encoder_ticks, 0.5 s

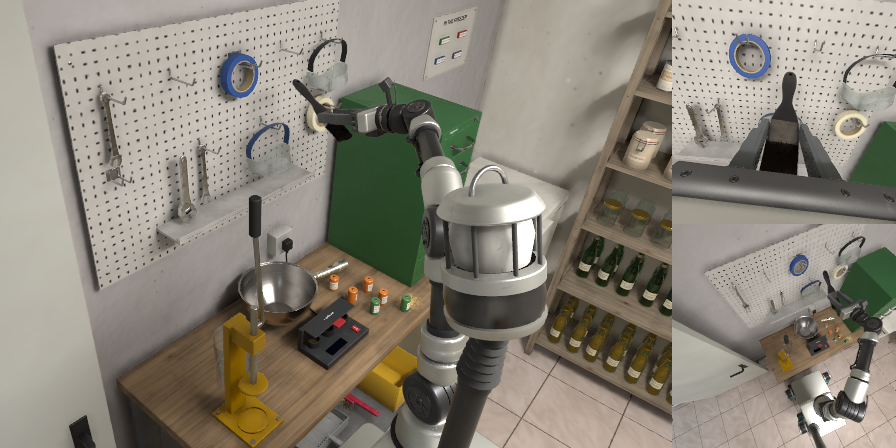R joints 11 8 -35 77 67 52 116, 601 -264 744, 96 4 -29, 2 -100 -6, 50. Torso joints 320. Camera -279 794 1319, 51 -66 -55, -75 -66 9
2172,2137,1655,2920,2811,2639,3373,50,320

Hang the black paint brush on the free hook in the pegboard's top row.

2123,2154,1648,2824,2701,2554,3568,40,320
